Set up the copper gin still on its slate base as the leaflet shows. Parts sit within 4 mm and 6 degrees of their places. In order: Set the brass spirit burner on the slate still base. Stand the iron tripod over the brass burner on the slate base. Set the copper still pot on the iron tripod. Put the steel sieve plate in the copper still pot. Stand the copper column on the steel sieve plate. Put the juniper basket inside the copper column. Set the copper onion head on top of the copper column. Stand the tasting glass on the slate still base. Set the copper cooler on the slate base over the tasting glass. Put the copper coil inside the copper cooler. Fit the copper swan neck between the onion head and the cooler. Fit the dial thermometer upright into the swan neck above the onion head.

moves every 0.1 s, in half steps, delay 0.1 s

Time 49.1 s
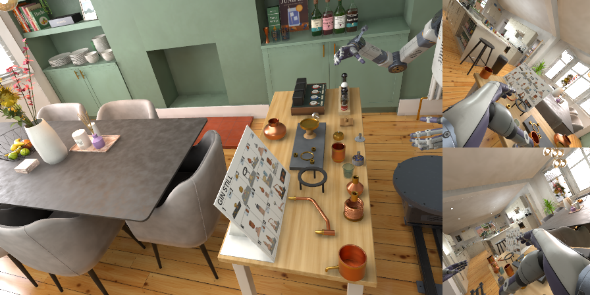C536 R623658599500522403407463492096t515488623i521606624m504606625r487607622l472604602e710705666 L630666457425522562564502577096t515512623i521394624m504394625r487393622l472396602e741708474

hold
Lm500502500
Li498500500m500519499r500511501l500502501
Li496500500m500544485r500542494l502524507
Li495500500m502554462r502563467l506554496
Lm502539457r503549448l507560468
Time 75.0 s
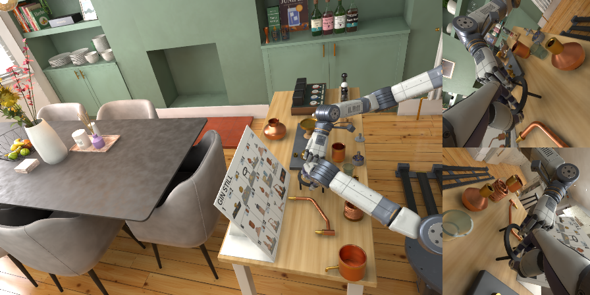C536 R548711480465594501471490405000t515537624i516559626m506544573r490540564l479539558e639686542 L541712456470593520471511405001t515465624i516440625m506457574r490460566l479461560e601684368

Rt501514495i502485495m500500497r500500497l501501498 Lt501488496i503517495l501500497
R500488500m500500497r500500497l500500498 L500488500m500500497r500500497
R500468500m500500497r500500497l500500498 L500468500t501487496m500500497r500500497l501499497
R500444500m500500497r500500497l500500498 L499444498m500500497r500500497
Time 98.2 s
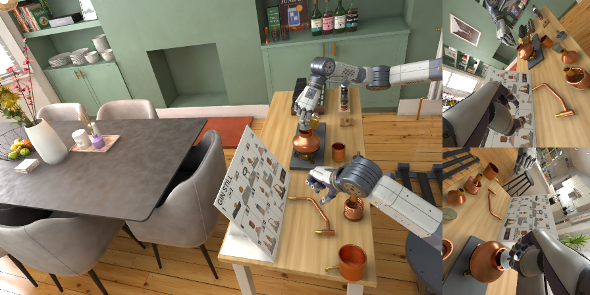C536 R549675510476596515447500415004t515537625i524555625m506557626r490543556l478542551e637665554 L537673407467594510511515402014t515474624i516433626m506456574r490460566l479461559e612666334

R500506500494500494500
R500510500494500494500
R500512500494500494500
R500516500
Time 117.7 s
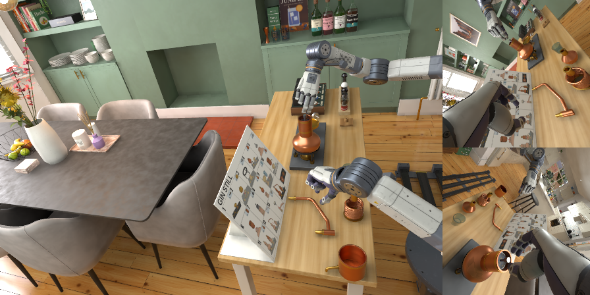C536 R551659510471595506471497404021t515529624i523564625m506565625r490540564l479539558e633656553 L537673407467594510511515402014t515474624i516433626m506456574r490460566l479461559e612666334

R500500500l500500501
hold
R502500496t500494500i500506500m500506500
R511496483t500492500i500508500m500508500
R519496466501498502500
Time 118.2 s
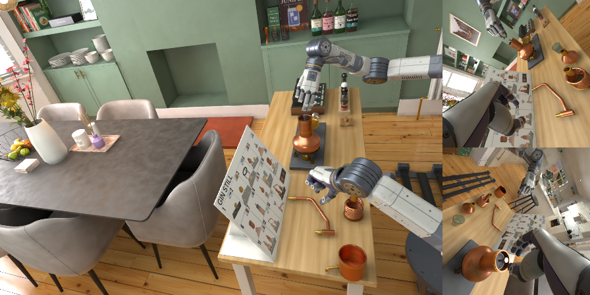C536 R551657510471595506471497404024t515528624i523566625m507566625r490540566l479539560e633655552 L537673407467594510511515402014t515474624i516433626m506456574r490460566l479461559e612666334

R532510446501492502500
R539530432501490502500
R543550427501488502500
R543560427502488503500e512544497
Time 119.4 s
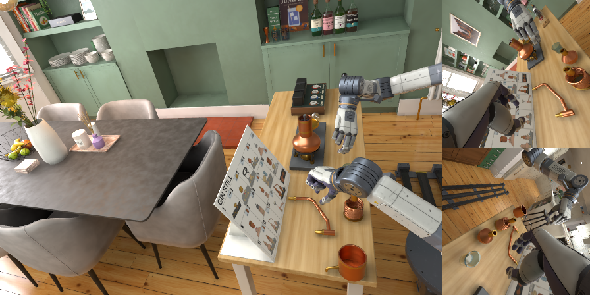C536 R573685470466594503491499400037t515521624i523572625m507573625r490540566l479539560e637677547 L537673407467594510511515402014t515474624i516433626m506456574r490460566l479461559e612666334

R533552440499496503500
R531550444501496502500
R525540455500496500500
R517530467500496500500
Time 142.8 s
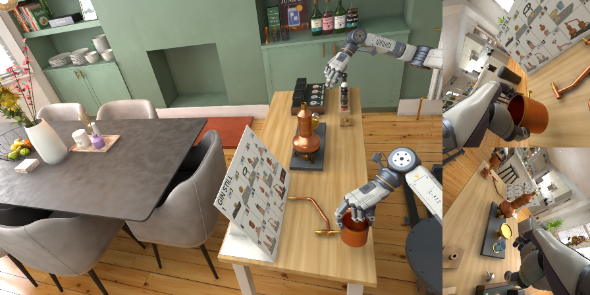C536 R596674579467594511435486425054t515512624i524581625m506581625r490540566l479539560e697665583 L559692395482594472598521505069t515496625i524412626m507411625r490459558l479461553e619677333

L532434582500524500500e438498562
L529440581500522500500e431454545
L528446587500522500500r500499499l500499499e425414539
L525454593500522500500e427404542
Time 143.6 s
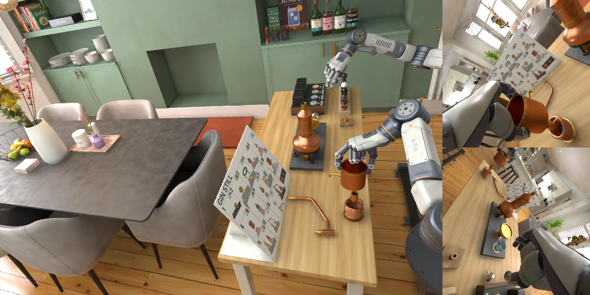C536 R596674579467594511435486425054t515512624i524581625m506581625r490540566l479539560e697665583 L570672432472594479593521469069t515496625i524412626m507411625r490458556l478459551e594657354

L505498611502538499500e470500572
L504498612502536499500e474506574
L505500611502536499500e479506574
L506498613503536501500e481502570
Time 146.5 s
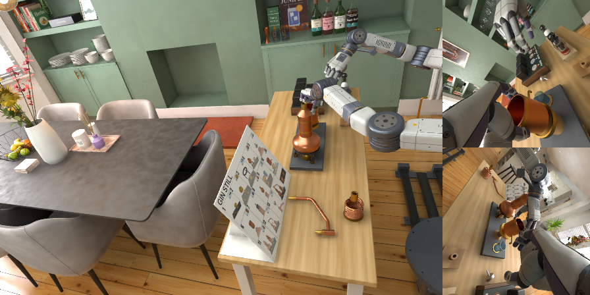C536 R596674579467594511435486425054t515512624i524581625m506581625r490540566l479539560e697665583 L561683548473594521497521402069t515496625i524412626m507411625r490458556l478459551e594648436

L498518501497500502500e503498505
L498522501e502496506
L498518501e500492500
Le500498500
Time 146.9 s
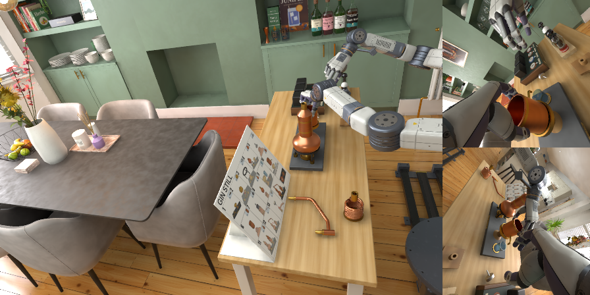C536 R596674579467594511435486425054t515512624i524581625m506581625r490540566l479539560e697665583 L560686548472594519497519402069t515496625i524412626m507411625r490458556l478459551e594648437

L502502499
hold
hold
R499498479t500505500i500495500m500495500 Lt501475498i499512500m500512499r500499499
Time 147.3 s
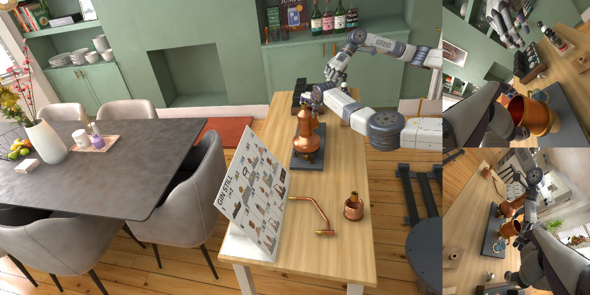C536 R596674579467594511435486425054t515512624i524581625m506581625r490540566l479539560e697665583 L560688548472594520496519402069t515496625i524412626m507411625r490458556l478459551e594648436

R494494454498498501500 L500500500t500492500i500504500m500504500r500499500
R489494424t500505500i500495500m500495500 Lt500501500i500499500m500499500r500501500
R484494403497498499500t500504500i500496500m500495500 L500496500t500503500i500497500m500497500r500501500
R486500390497498499500t500504500 L503480498t500504500i500495500m500495500
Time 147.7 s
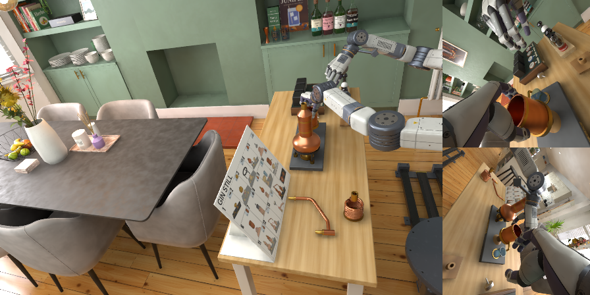C536 R595673571467594510436485425045t515516624i524576625m506576625r490540566l479539560e696666582 L560688548472594519496519402072t515497625i524411625m507410625r490458556l478459551e594648437

R484504387497496499500m500499500 L506458491t500508500i500491500m500491500r500500503l500500503
R485510388497494502500t500508499i499496500m500496499r500500498l500501498 L511440474t500506500m500494500r500501504l500501503
R485514388t500503499i500499500m500498499r499500500l501500500 L516432451500498500500r500501507l500500504
R485518388496496501500t500499500m500501500r500500501l500500501 L519436426l501501504
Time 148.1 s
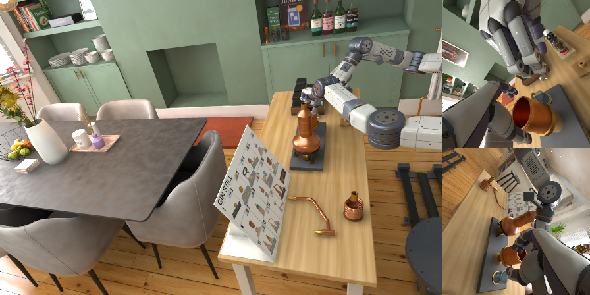C536 R591674548467594508438484423036t515522624i524572625m506572625r490540565l479539559e689671580 L562680546472594519496519402089t515505625i524401626m507401626r490459559l478459553e592644433

R484518387496496501500r500500501 L522442409497498499500r500500504l500500503e465458399
R484518387498496501500 L522448402497498499500e471460397
R485516388498496501500 L522450402r500500502l500500502e479464402
R485518388496496501500 L519456397499498498500
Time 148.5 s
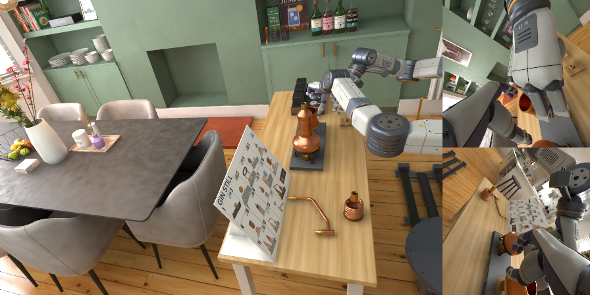C536 R588677524466594505440482422037t515521624i524572625m506573625r490540566l478539560e679676576 L566668529471594518498519402090t515506625i524401626m507401626r490460564l478460557e585636415

R483516389496496501500 L512460394499496498500
R485518388498496501500 L505470390497496499500l501501501
R485516388498496501500 L499478388497496499500
R485518388497494502500 L492488388497496499500e509494396
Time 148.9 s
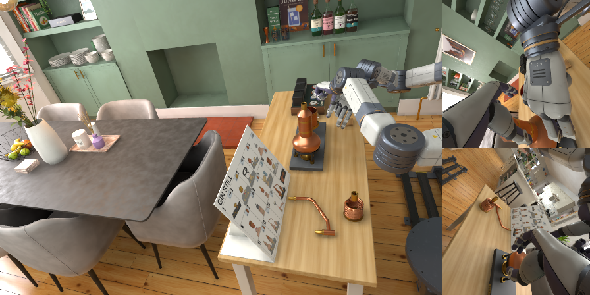C536 R584681501466594502442480421037t515521624i524572625m506573625r490540566l478539560e665683567 L569660507471594517500518402090t515506625i524401626m507401626r490460566l478460559e582632394

R483516389 L485494388497496499500e515500395
R484518391497496499500 L482498388497496499500e522504398
R484516391496496501500 L482500388e527510399
R486516397 L480500389498496501500e534508402
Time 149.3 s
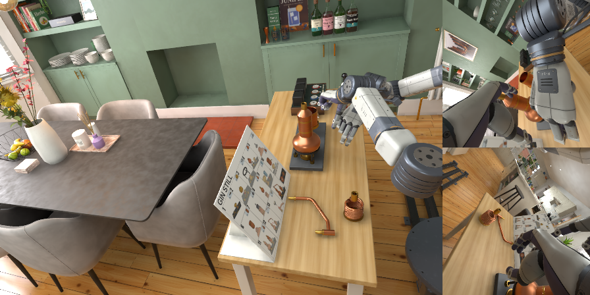C536 R581684478465594499445479420037t515521624i524572625m506573625r490540566l478539560e651688554 L566658484470594515503517402090t515506625i524401626m507401626r490460566l479461559e585632372

R486514404498496501500 L480500389498496501500
R486516409 L481502390497496499500
R486516409498498501500 L481502390497496499500
R486516409 L477506391497494499500
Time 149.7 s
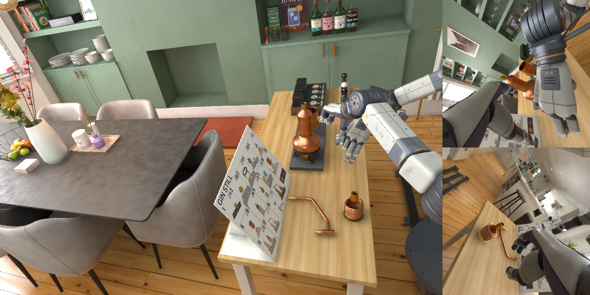C536 R578688457465594497447478418037t515521624i524572625m506573625r490540566l478539560e641690539 L562658461469594514506516402090t515506625i524401626m507401626r490460566l479461559e593634352

R486514409498498501500 L472510394
R485512412498498501500 L468516404498496501500
R486514416498498501500 L465520413e545506452
R490512430498498501500 L462526420
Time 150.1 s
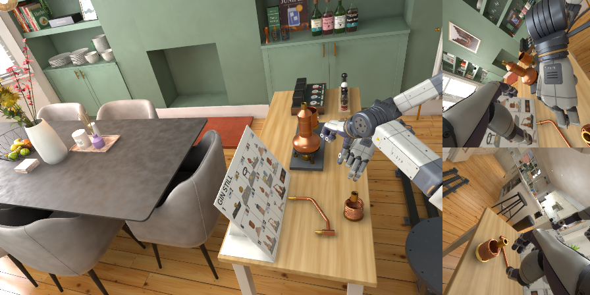C536 R574691439465594496448477418037t515521624i524572625m506573625r490540566l478539560e635691525 L556660439468594512509516402090t515506625i524401626m507401626r490460566l479461559e603638337

R492508448 L458530425
R496504472 L455534427497498499500
L453534428
L456534428498496501500
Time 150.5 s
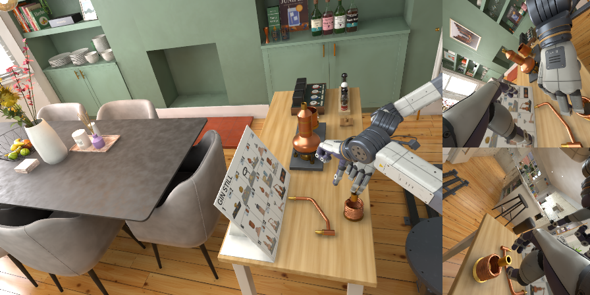C536 R573693427465593495448476418037t515521624i524572625m506573625r490540566l478539560e632691516 L548666423468594511509515402090t515506625i524401626m507401626r490460566l479461559e611640330

L458534432
L466528444
L473520458
L486510478
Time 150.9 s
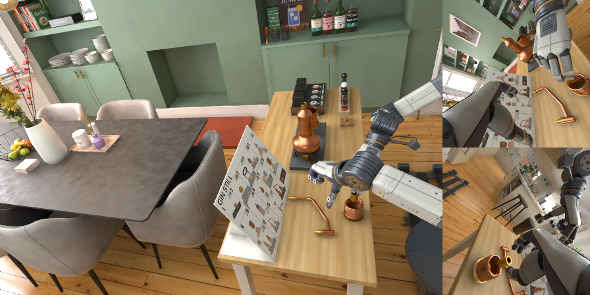C536 R573693427464593495448476418037t515521624i524572625m506573625r490540566l478539560e632692516 L539672409467594510511515402090t515506625i524401626m507401626r490460566l479461559e614643326

hold
hold
hold
R496518498t500503500m500499500
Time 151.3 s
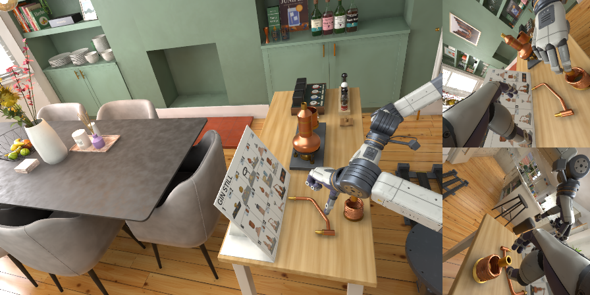C536 R573693427464593495448476418037t515521624i524572625m506573625r490540566l478539560e632692516 L537674406467594510511514402090t515506625i524401626m507401626r490460566l479461559e615643326

R492534498t500508499i499497500m500497499r500500498l501500498
R492542498t500503500i500499500m500499500r500500499l501500500
R493538500t501508498i500496499m500496499r500500499l500500498
R497524499t500501500i500499500m501500500r500500501l500500501
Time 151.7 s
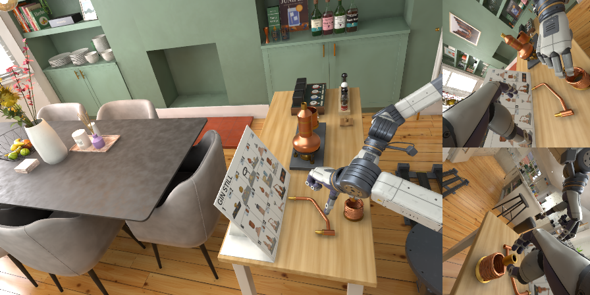C536 R571699427465593495448476418030t515526624i523571625m506571625r490540565l479539559e634694516 L537674406467594510511514402090t515506625i524401626m507401626r490460566l479461559e615643326

Rt500506499i500497500m500497500r500500499l500500499
R500500500t499495501i500501501m500500501r500500501l500500501
hold
Rt500501501i500496500m500496500
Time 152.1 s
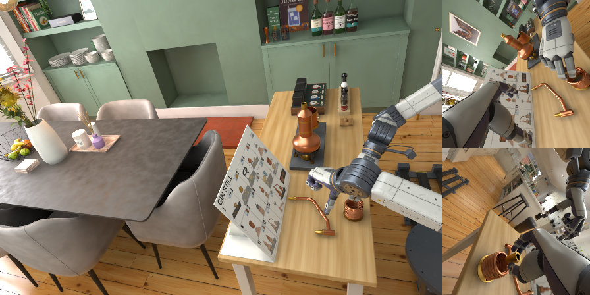C536 R571701427464593495448476418027t515528624i524569625m506569625r490540565l478539559e635695516 L537674406467594510511514402090t515506625i524401626m507401626r490460566l479461559e615643326

Rt500503501m500495500
Rt500504500i500495500m500495500
Rt500504500i500496500m500496500
Rt500504500i500495500m501500500
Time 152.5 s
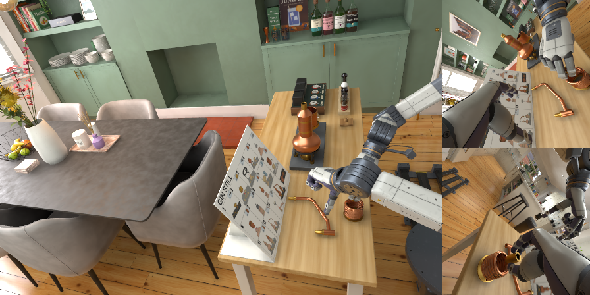C536 R571701427464593495448476418020t515529624i524564625m506565625r490540566l478539560e635695516 L537674406467594510511514402090t515506625i524401626m507401626r490460566l479461559e615643326

Rt500504500i500495500m500501500
Rt500501500i500499500m500499500
Rt501510497i499496498m499494498r500500499l501500499
Rt502521492i498490496m499489495r500500497l501500497
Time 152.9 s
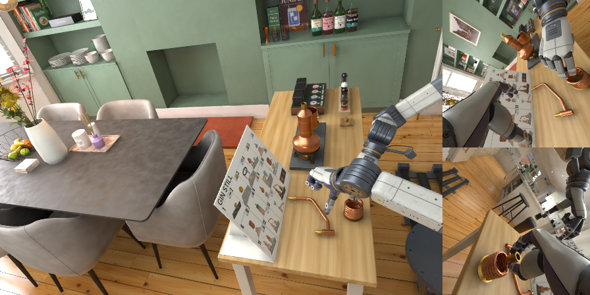C536 R571701427464593495448476418017t515531625i524562626m506565626r490540566l478539560e635695516 L537674406467594510511514402090t515506625i524401626m507401626r490460566l479461559e615643326

Rt503528488i498487495m499486494
R501496502t503526489i498487495r500500497l501500497
R505482511i498486495m500486494r500500497
R511468528l501500498
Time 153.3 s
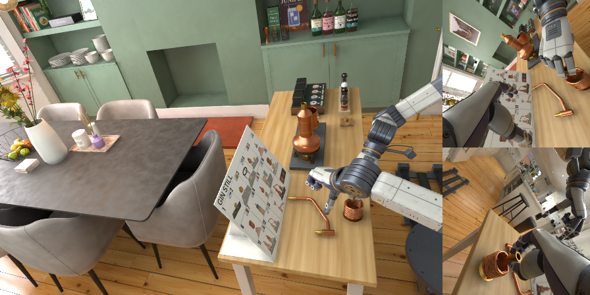C536 R571701427465593495448476418013t515534624i524560625m505563625r490540562l479539556e635695516 L537674406467594510511514402090t515506625i524401626m507401626r490460566l479461559e615643326

R521458558r500500497l500500498
R531458585
R537458600i497488495r500501497l500500498
R535458606
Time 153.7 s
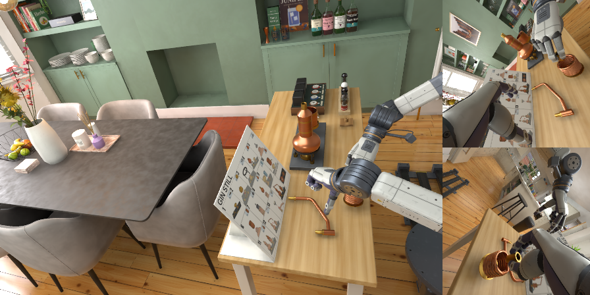C536 R576693440464593495448476418012t515534624i524560625m506563625r490540559l479539554e636693525 L537674406467594510511514402090t515506625i524401626m507401626r490460566l479461559e615643326

R529458607
R520458608r500501499l500501499
R511456609
R503456610
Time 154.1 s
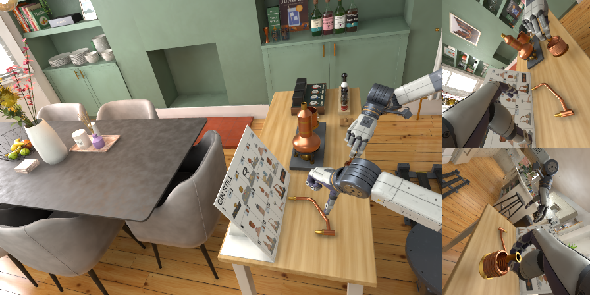C536 R582684462464593495449475418013t515534624i524560625m506563625r490541557l479540552e643690543 L537674406467594510511514402090t515506625i524401626m507401626r490460566l479461559e615643326

R497456609t502526489r499501499l500501499
R493456610
R490456609
R488456610
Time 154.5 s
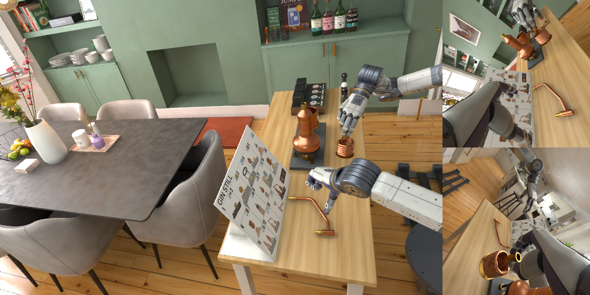C536 R581675485464593495449476418013t515534624i524560625m506563625r490542556l478541551e651684557 L537674406467594510511514402090t515506625i524401626m507401626r490460566l479461559e615643326

R488456610
R491454611
R491456611
R490456609
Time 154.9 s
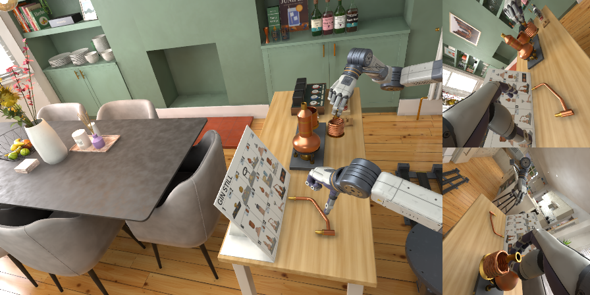C536 R579666508464593495449476418013t515534624i524560625m506563625r490542556l478541551e659677567 L537674406467594510511514402090t515506625i524401626m507401626r490460566l479461559e615643326

R487456609
R486458607
R474468600
R462476592
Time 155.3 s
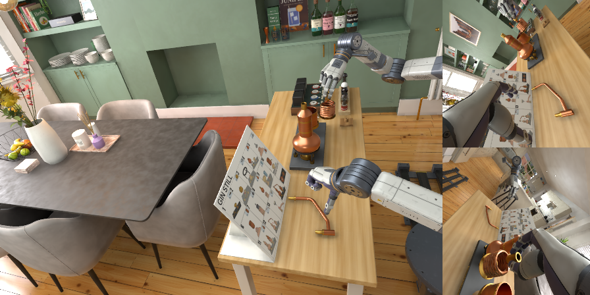C536 R577658530464593495449476418013t515534624i524560625m506563625r490542556l478541551e663670573 L537674406467594510511514402090t515506625i524401626m507401626r490460566l479461559e615643326

R445488576
R435498561
R440506544
R454506528
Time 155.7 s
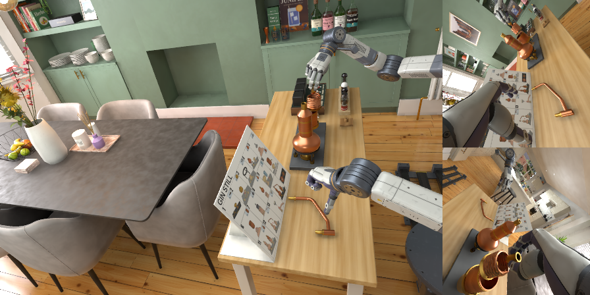C536 R565656546465593494449476418012t515534624i524560625m506563625r490542556l478541551e658665572 L537674406467594510511514402090t515506625i524401626m507401626r490460566l479461559e615643326

R475504514
hold
R500500500
hold
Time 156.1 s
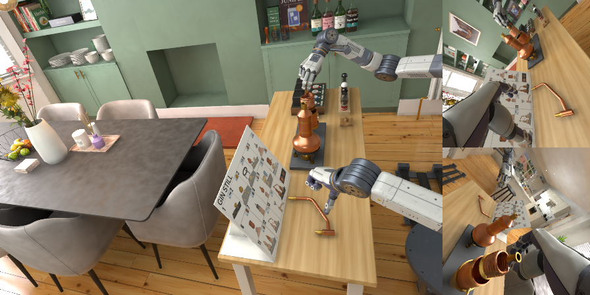C536 R561657548465593495449476418013t515534624i524560625m506563625r490542556l478541551e653663570 L537674406467594510511514402090t515506625i524401626m507401626r490460566l479461559e615643326

hold
R501502497503500498500
R501506497505500497500
R501508497507500496500
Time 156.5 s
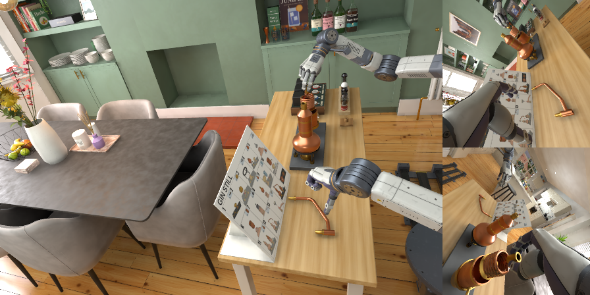C536 R561657548465594496448478417013t515534624i524560625m506563625r490542556l478541551e653663570 L537674406467594510511514402090t515506625i524401626m507401626r490460566l479461559e615643326

R501510497507500496500
R501512497505500497500
R502514499503500498500
R500514500
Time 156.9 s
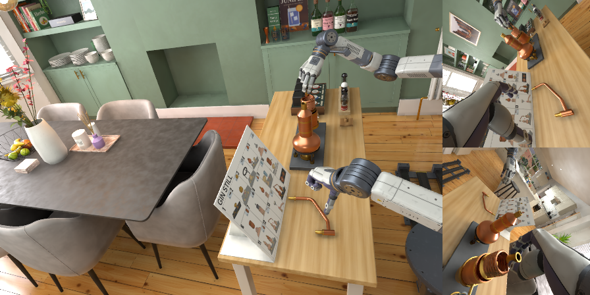C536 R561660548468595500448482417012t515534624i524560625m506563625r490542556l478541551e653663569 L537674406467594510511514402090t515506625i524401626m507401626r490460566l479461559e615643326

R500514500
hold
hold
R500498500
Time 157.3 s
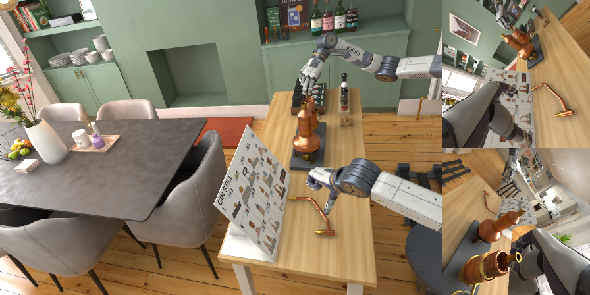C536 R561662548468595500448483417013t515534624i524560625m506563625r490542556l478541551e654664569 L537674406467594510511514402090t515506625i524401626m507401626r490460566l479461559e615643326

hold
R500502500
R500514500
R500530500
R501540502
R503546501
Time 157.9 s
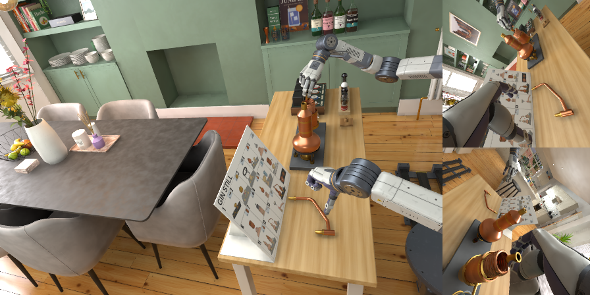C536 R561665548468595500448483417013t515534624i524560625m506563625r490542556l478541551e654666569 L537674406467594510511514402090t515506625i524401626m507401626r490460566l479461559e615643326

R502546499
R502544499t501526489i498488496m500487495r500501499l500501500
R500536500
R501524502
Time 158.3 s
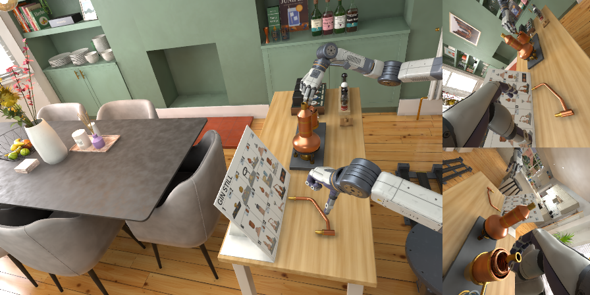C536 R561675548468595500448483417013t515534624i524560625m506563625r490542556l478541551e657671569 L537674406467594510511514402090t515506625i524401626m507401626r490460566l479461559e615643326

R501512502
R500502500
hold
hold
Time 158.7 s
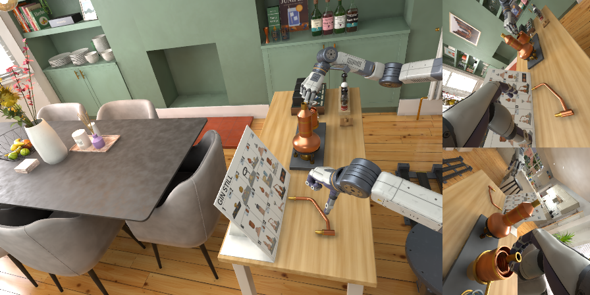C536 R561678548468595500448483417013t514534624i524560625m507564625r490543556l478542551e658673569 L537674406467594510511514402090t515506625i524401626m507401626r490460566l479461559e615643326

Li499500500
Li498499500m499506499
Lt500503499i496497499m498528492
Lt500505499i494495499m499548472
Rt504525489 Lt500506499i493495499m500544456
Lm503523461
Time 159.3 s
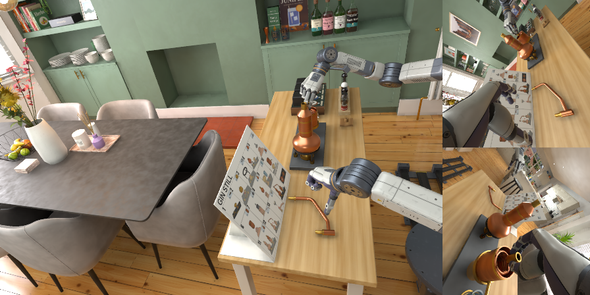C536 R561678548468595500448483417013t514534624i524559625m507564625r490543556l478542551e658673569 L537674406467594510511514402078t515508624i520397625m503433615r490460566l479461559e615643326

Lm501507482
Lm500502493
Lm500500496
hold
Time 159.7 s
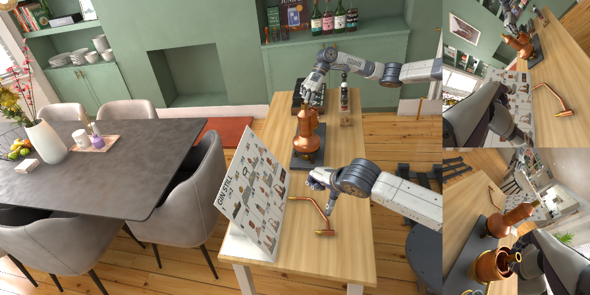C536 R561678548468595500448483417013t515534624i524559625m507563625r490543556l478542551e658673569 L537674406467594510511514402071t515512623i515396624m506457578r490460566l479461559e615643326

hold
hold
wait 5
Rt502513496i499494498m499493497 L501496509501492497500t500485501i500512501
Rt499500500i500499500m500499500 L504494517502484496500t500484500
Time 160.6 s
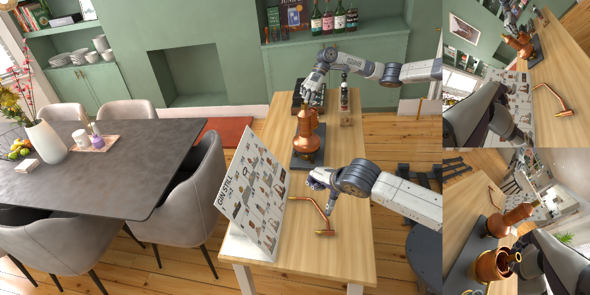C536 R561678548468595500448483417013t515534624i524560625m507563625r490543556l478542551e658673569 L537674406468594510512514402070t515511623i515396624m506456574r490460566l479461559e615643326

Rt500498500i500502500m500502500 L506500520504476495500t500486497i500512498
Rt500497500i500504500m500505500 L505510518504470495500t500490491i500511488e502488496
Rt500491500i500510500m500509500r500499502l500499501 L504522517503466493500t501488484i501513483e503490498
R500496500t500491500i500509500m500507500r500498506l501498505 L504530517505464492500t501490486i501510486e500498500
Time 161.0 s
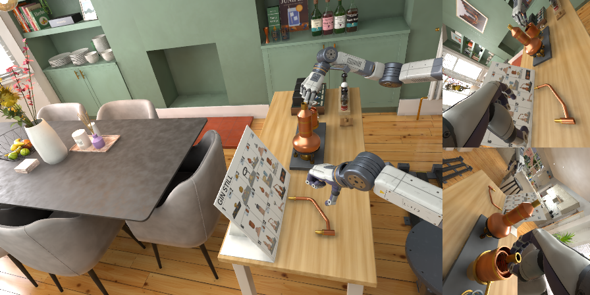C536 R561678548468595500448483417020t515530624i524563625m507567625r490543556l478542551e658673569 L538675410470595506530516406039t515491618i515417618m506456574r490460566l479461559e615642326

R503482501t500494500m500502500r500498506l500499503 L505538518505462492500t501489491i501510493e498506501
R508464502m499499500r500498504l501499505 L505538518505462492500t501490497i501510498
R525448512502502499500r500499503l501499504 L504534517505464492500t500495499i500505500
R544444524502506499500r500500502 L505534516505464492500t500499500i501505500
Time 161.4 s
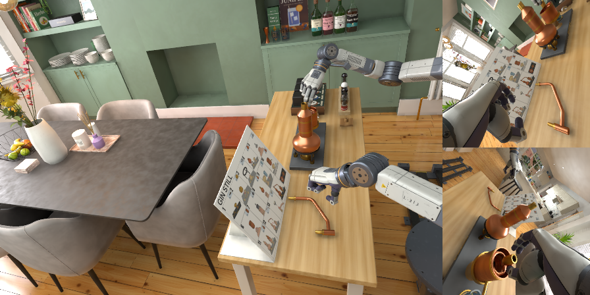C536 R562673548468595500447483417034t515522624i524571625m507571625r490540562l478540556e658671569 L539682414474597501554516418019t517477606i517430607m506456574r490460566l479461559e614642327

R563468538503510501500r500500502 L504534517505462492500
R575502549504516502500r500500502l500500501 L505536518505462492500t500499500
R577524552506516501500l500500501 L505536518505462492500t501496500
R571528547506514501500 L505536518505464492500t500498500
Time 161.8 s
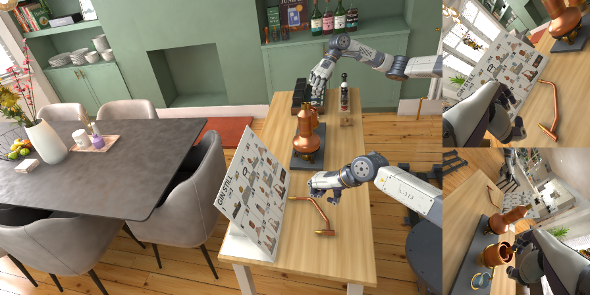C536 R576669557468594506440485421034t515522624i524571625m506571625r490540565l479539559e669669575 L540689417480598498575515435016t517476606i518434608m506456574r490460566l479461559e611645330

R553524534503510501500r500501501 L503536515506462494500t500497499i500504499m500500499r500500499l500500499
R537518524502506499500 L503534515506462494500t500498500i499500500m500500501r500500501l500500501
R518510512 L501534516505462492500t500497499i500503499m500500499r500500499l500500499
R506504506500500500500 L501534516505464492500t500500501i500498500m500500501r500500501l500500501
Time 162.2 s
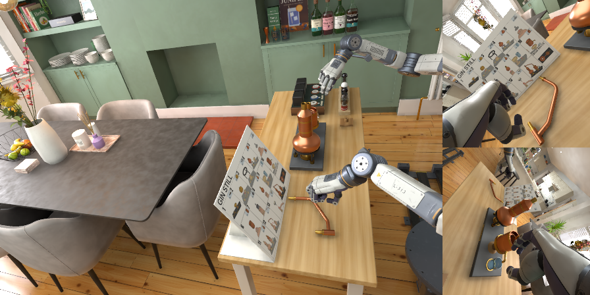C536 R586673564468594510436486425034t515522624i524571625m506571625r490540566l479539559e684670580 L541697420485599497590513458012t517473606i518435607m506456574r490460566l479461560e606648334

R500502500 L502530513505464492500
L503528512505464492500i500498501
L503526512503464493500e474510536
L503530515503464493500
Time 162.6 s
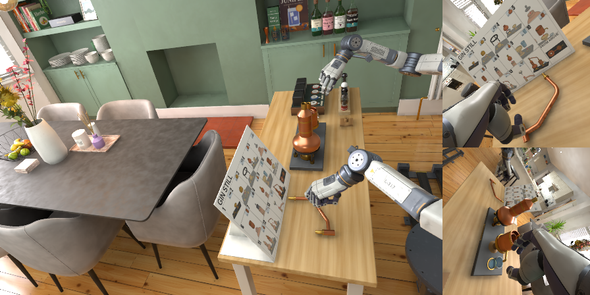C536 R586674564468594510436486425034t515522624i524571625m506571625r490540566l479539559e686670580 L542703423491600498598508483013t517473607i518433608m506456574r490460567l479461560e601652340

L504542521503468493500
L507556526505470492500
L506558524503470493500
L505552523503472493500
